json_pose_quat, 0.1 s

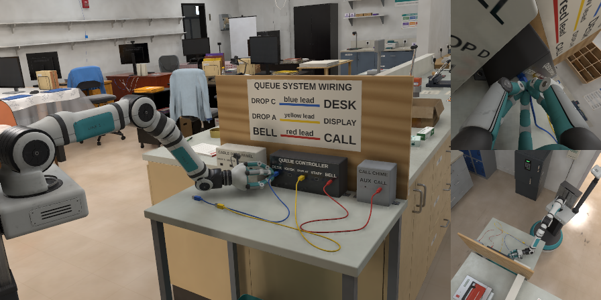R 878 16 920, 86 -50 -2, -50 -86 -3, 6, tips 0 -9 145, 11 -3 145, 9 8 145, -8 8 145, -11 -3 146. Base. Camera -88 -1171 1467, 52 81 -28, 82 -56 -7
{"arm": {"position": [0.878, 0.016, 0.920], "rotation": [0.173, 0.687, -0.197, 0.677], "gripper": 0.006, "thumb": [0.000, -0.009, 0.145], "index": [0.011, -0.003, 0.145], "middle": [0.009, 0.008, 0.145], "ring": [-0.008, 0.008, 0.145], "little": [-0.011, -0.003, 0.146]}, "base": [0.000, 0.000, 0.000]}

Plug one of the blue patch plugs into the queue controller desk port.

{"arm": {"position": [0.878, 0.015, 0.920], "gripper": 0.005, "thumb": [0.000, -0.012, 0.145], "index": [0.012, -0.003, 0.144], "middle": [0.006, 0.009, 0.144], "ring": [-0.005, 0.008, 0.144], "little": [-0.011, -0.003, 0.145]}}
